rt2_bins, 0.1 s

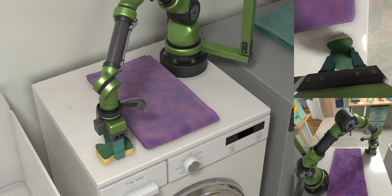R 497 37 22, 0 0 -100, 50 87 -1, 47. Camera 1302 676 966, -67 -43 -60, -51 86 -5

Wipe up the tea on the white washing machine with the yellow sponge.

0 129 125 128 128 128 128 133
